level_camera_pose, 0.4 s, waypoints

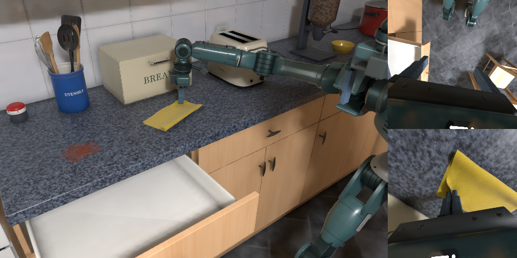R -56 571 1114, -8 100 2, 14 3 -99, 3. L 348 302 546, 0 100 0, 57 0 -82, 110. Camera 1503, 0 54 84, 100 1 0
R486643528492600502514503401003 L587575386500600500557500418110

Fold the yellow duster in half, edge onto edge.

R486642530491599508516509402034
